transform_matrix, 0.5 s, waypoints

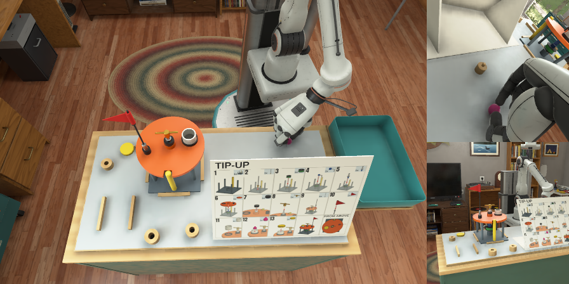R 486 -123 22, 0 0 -100, 34 -94 0, 5, tips 24 46 155, 25 82 158, 9 62 93, -14 58 83, -30 58 75. Camera 920 -484 892, -48 9 -87, 20 98 -1
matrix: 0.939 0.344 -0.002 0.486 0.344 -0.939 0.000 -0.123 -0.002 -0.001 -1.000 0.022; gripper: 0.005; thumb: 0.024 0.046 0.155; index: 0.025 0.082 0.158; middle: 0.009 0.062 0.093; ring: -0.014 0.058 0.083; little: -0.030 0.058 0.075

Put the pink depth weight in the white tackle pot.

matrix: 0.941 0.338 0.011 0.485 0.338 -0.941 0.003 -0.137 0.011 0.001 -1.000 0.063; gripper: 0.000; thumb: 0.028 0.074 0.140; index: 0.031 0.055 0.140; middle: 0.009 0.064 0.090; ring: -0.015 0.061 0.080; little: -0.030 0.058 0.074
